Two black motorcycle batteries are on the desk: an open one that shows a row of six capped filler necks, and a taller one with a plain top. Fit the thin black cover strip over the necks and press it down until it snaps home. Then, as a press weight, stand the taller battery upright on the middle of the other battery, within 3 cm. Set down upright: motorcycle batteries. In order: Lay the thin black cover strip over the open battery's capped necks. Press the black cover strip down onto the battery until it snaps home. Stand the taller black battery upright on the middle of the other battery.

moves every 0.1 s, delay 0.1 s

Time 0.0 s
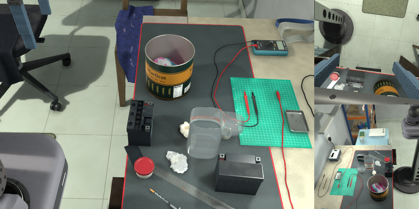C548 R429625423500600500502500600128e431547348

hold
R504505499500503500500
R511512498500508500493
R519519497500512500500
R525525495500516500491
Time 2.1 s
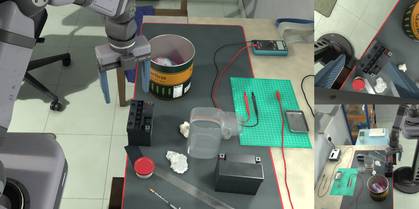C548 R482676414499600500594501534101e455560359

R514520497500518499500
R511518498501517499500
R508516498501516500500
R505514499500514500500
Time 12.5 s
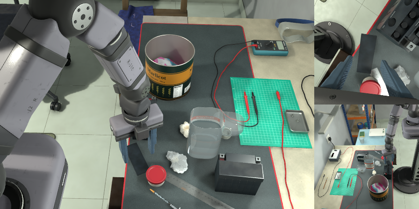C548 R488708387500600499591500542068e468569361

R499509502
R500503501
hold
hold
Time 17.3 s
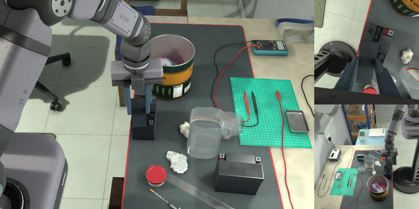C548 R489686414500600499600501506040e460566363

R502510520501510499500
R502510509501507500500
R501506503501504500500
hold
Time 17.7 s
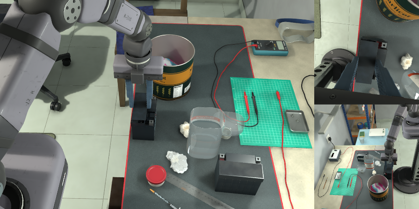C548 R489690419500600500600500494040e461571367

hold
hold
R500502500500499500500
R500505500500498500500
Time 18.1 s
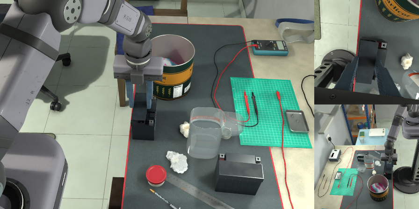C548 R489690419500600500600500495040e461571367

R500505500
R501504501
R501503500
R500503500
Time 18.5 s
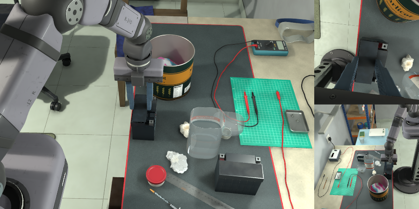C548 R489692420500600500600500496040e461572367

hold
hold
hold
R500500500500500500511
hold
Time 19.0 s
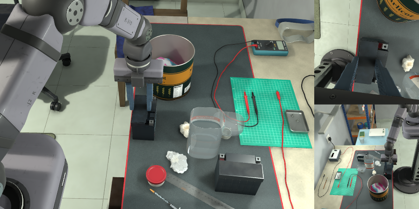C548 R489692420500600500600500496051e462572368

hold
hold
R500499500
R500497500
R500496500
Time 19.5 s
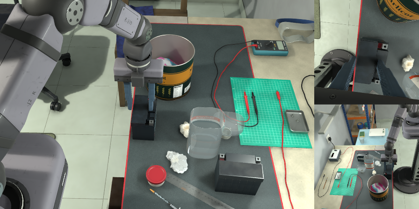C548 R489692420500600500600500496051e461572367

R499497499
R499498499
R500499500
hold
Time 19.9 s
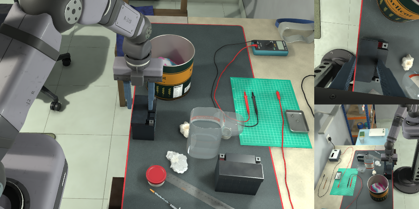C548 R489691419500600500600500496051e461571367

R500500500500500500461
R500500500
hold
hold
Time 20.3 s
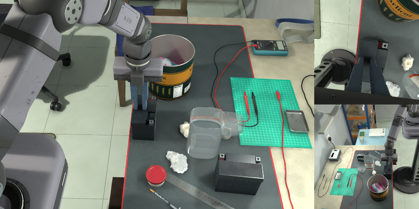C548 R489691419500600500600500496012e461571367

hold
R500502500
R500505500
R500506500
R500506500
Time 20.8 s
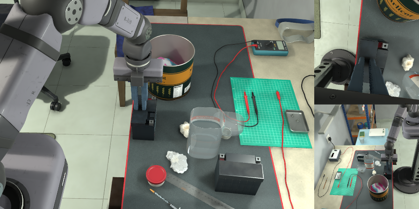C548 R489692419500600500600500496012e461572367

R499507499
R499510499
R499512499
R499513498
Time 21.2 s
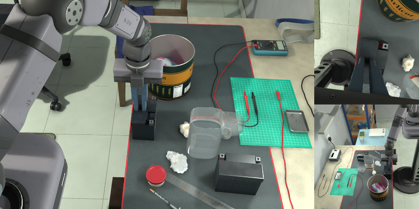C548 R489693419500600501600500496012e462572368

R499516498
R498518498
R501502502500500500500
R500501501
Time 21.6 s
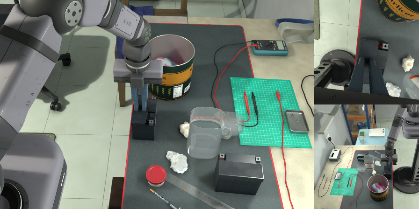C548 R489693419501600501600499496012e461572368

R500502501500500500500
R499502498
hold
R499502498
